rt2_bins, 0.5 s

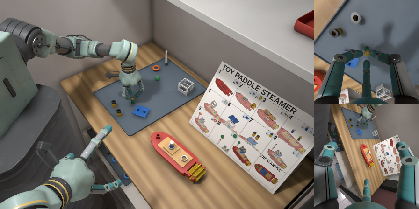R 368 -36 327, 7 84 -53, 96 8 26, 142, tips 0 -82 147, 71 41 147, -71 41 147. L 281 440 61, 0 0 -100, -67 74 0, 22, tips 0 19 147, 17 -10 146, -16 -9 146. Base. Camera 597 -318 881, -17 65 -74, 97 24 -1

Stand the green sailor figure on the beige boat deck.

0 128 128 128 128 128 128 0 128 128 128 128 128 128 128 128 128 128 128 107 128 128 128 216 128 128 128 128 128 128 128 128 128 128 128 128
